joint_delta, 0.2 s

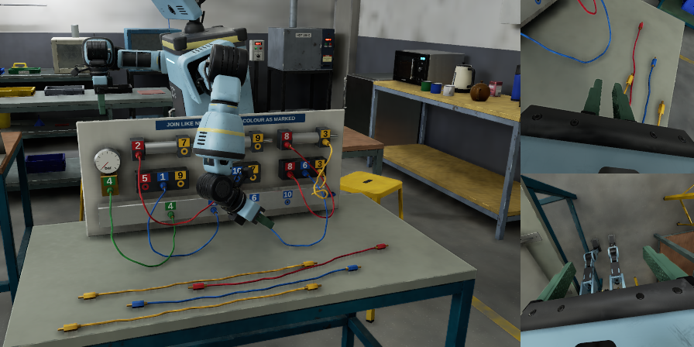R joints 97 35 -78 121 -85 100 -94, 346 -120 326, 0 0 -100, 0 -100 0, 110. L joints -14 108 -57 92 -60 65 -10, -42 629 125, -75 -21 -63, -27 96 0, 18. Torso joints 515. Base. Camera 395 1833 671, -31 -90 -30, -95 32 1

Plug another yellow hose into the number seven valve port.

L475476475487425438468500 B500500500
